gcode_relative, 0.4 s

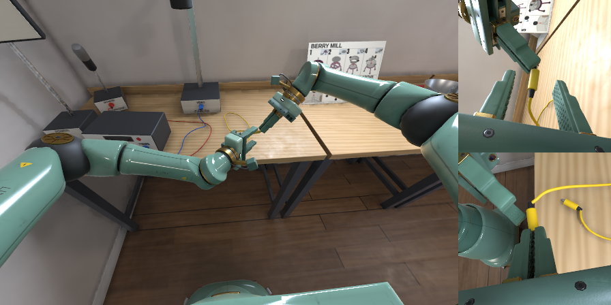R 574 -167 129, -21 64 -74, 98 16 -14, 3. L 541 -123 123, 70 -70 -10, -15 -1 -99, 46. Base. Head -5 48. Camera 158 -7 478, 67 -6 -74, -9 -100 0

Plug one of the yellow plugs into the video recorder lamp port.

T1 G91 G1 X0.0 Y0.0 Z0.0 A0.0 B0.0 C0.0 S0.0
T2 G91 G1 X15.3 Y-7.3 Z-2.4
